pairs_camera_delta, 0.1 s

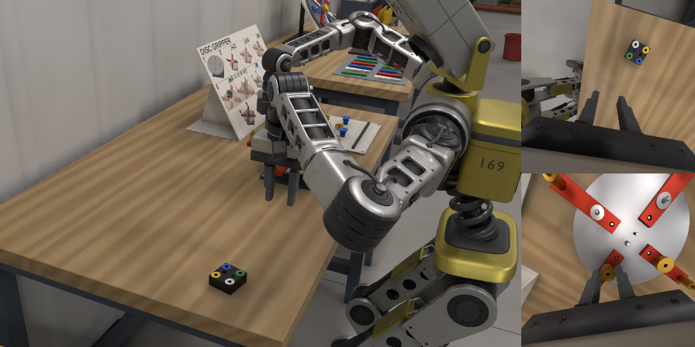R 32 -95 1446, -5 89 46, 45 43 -79, 26. L 38 43 1020, -5 89 45, -93 -21 31, 33. Base. Camera 662, 5 -89 -45

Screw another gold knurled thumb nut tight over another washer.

R: position x=+1 y=+0 z=+0 rotation rx=-0.9 ry=+24.8 rz=+12.9 grip=-26 | L: position x=+0 y=-1 z=+0 rotation rx=+0.0 ry=+0.0 rz=+0.0 | base forward=+0 left=+0 turn_left=+0.0
